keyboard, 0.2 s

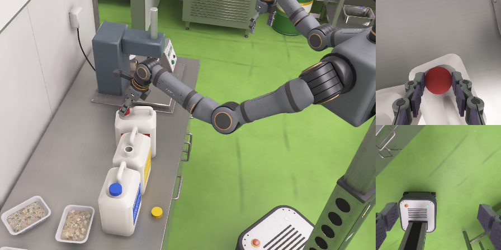R 386 925 1597, 0 100 0, 77 0 64, 106. L -172 1028 1141, -40 91 13, 32 0 95, 39. Camera 1269, 4 70 72, 100 -6 0

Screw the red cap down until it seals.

L> a1 s1 e12 x5
